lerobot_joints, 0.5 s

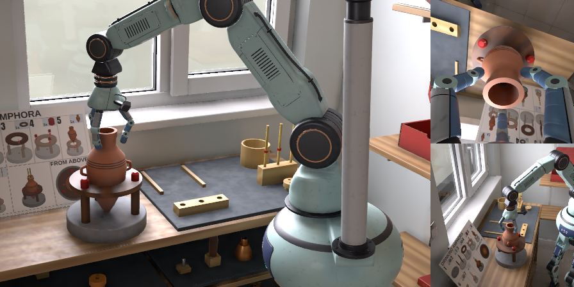R joints 18 29 85 2 60 -35, 524 -167 253, 1 0 -100, 96 29 1, 72, tips 0 -44 146, 38 22 146, -38 22 146. Torso joints 304. Base. Camera 166 1370 830, 4 -94 -35, -100 -6 4
{"j1.pos": 17.7, "j2.pos": 28.9, "j3.pos": 85.0, "j4.pos": 2.0, "j5.pos": 60.3, "j6.pos": -35.3, "grip.pos": 51, "thumb_x.pos": 0.0, "thumb_y.pos": -43.6, "thumb_z.pos": 146.2, "index_x.pos": 38.2, "index_y.pos": 22.4, "index_z.pos": 146.4, "middle_x.pos": -37.8, "middle_y.pos": 22.0, "middle_z.pos": 146.4, "t1.pos": 304.3, "forward.pos": 0.0, "left.pos": 0.0, "turn_left.pos": 0.0}

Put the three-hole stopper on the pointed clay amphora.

{"j1.pos": 18.2, "j2.pos": 26.7, "j3.pos": 83.1, "j4.pos": 2.0, "j5.pos": 64.3, "j6.pos": -36.1, "grip.pos": 51, "thumb_x.pos": 0.0, "thumb_y.pos": -44.5, "thumb_z.pos": 146.2, "index_x.pos": 38.7, "index_y.pos": 22.7, "index_z.pos": 146.4, "middle_x.pos": -38.9, "middle_y.pos": 22.4, "middle_z.pos": 146.4, "t1.pos": 304.3, "forward.pos": -0.1, "left.pos": 0.0, "turn_left.pos": 0.0}
